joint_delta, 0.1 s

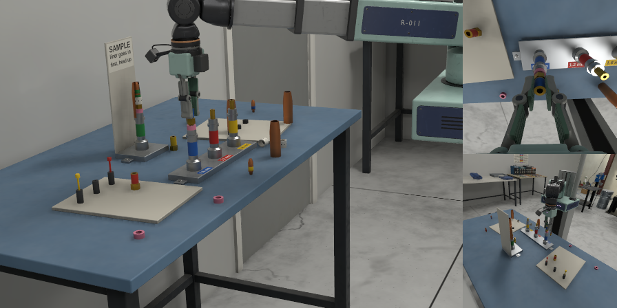R joints -33 97 95 118 0 -97 -144, 609 366 994, 0 0 -100, -4 -100 0, 15. Torso joints 651. Camera -205 1782 1388, 43 -85 -29, -90 -44 -5

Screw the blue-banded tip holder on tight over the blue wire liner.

R500498500500501501865493
